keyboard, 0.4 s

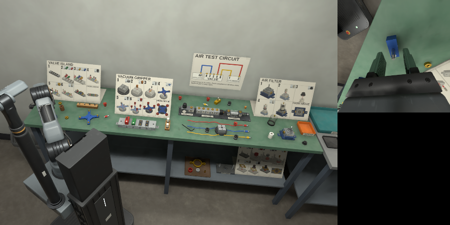R -781 1256 1301, 0 100 0, -68 0 73, 44. Base. Camera 1323, 4 68 73, 100 -5 0

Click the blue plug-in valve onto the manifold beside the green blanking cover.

> d1 f36 s1
